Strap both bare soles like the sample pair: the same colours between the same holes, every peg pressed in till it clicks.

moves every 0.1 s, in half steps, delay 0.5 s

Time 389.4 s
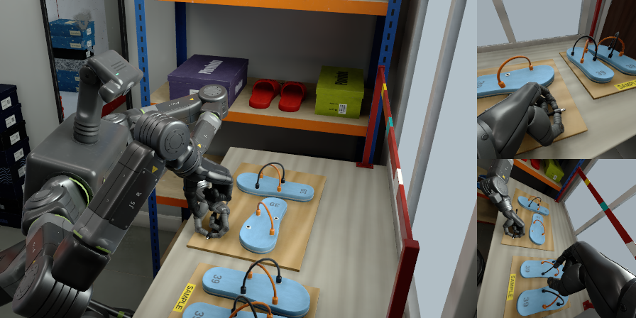C527 R488626447500600500572500570010t515529624i515565625m506544574r490541566l478539559e431631391 L486688504487583445403501525001t518466606i519444608m506457564r490459558l479459552e481631613

L510474503530520486500
L512474503530518486500
L512476503530518486500
L512476503530520484500
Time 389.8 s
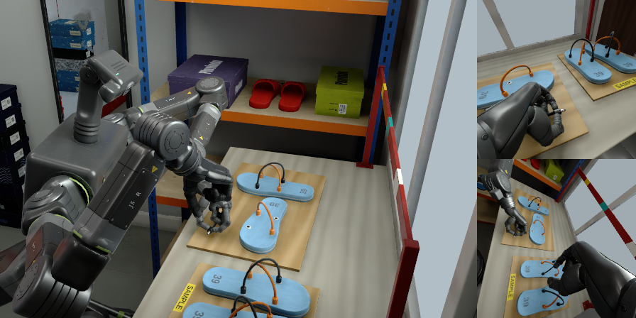C527 R488626447500600500572500570010t515529624i515565625m506544574r490541566l478539559e431631391 L487683505486588454405501531002t517466606i519443608m506455563r490458556l478458551e480623612

L510476503528520483500
L510476503527520481500
L512478503527520479500
L514482504527518479500e486466468
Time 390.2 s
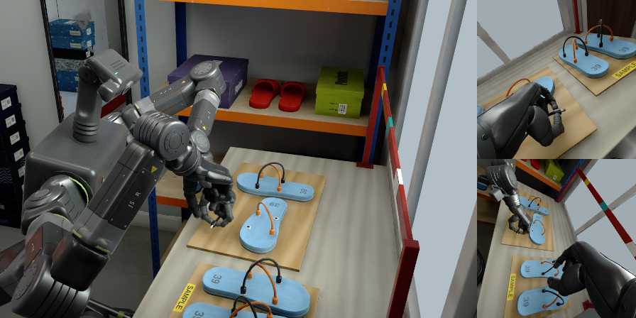C527 R488626446500600500572500570010t515529624i515565625m506544574r490541566l478539559e431631391 L490678506490596475410502544002t518466606i519443608m506455563r490458556l478458551e477609605

L518488504525518479500
L519492506525518479500
L521496507525520477500
L521496507523520475500
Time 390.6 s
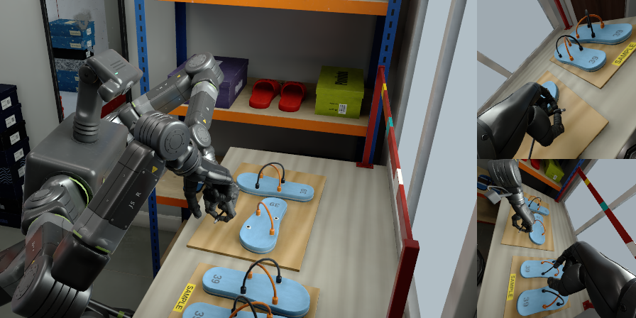C527 R488626446500600500572500570010t515529624i515565625m506544574r490541566l478539559e431631391 L493674507499600497417501556002t518466606i519443608m506455563r490458556l478458551e475601599

L521496507521520474500
L521496507521518474500
L521498507520518472500
L522498505520518472500
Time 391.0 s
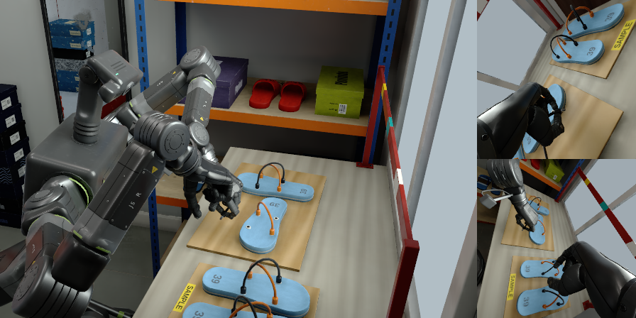C527 R488626446500600500572500570010t515529624i515565625m506544574r490541566l478539559e432631391 L497671508515598514426501567002t518466606i519443608m506455563r490458556l478458551e473596593

L521498507520520472500e507508489
Re494496499 L519498506518520472500e518524498
L519502508516520472500e524532505
L519504506516518470500e520524501
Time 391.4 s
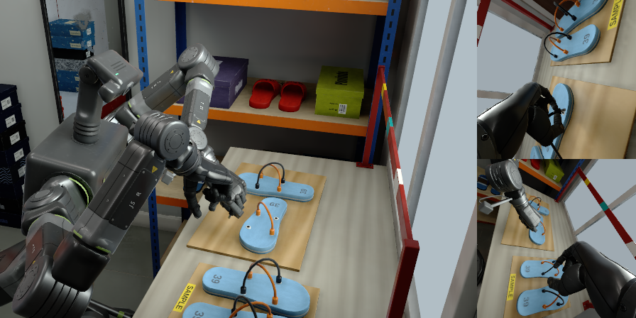C527 R488626447500600500572500570010t515529624i515565625m506544574r490541566l478539559e432631391 L503671510535590527436502577002t518466606i519443608m506455563r490458556l478458551e472593588

L515508506514518471500e519526496
L512514503511516473500e524536499
L508518503509512479500e526538503
L503520504506508485500
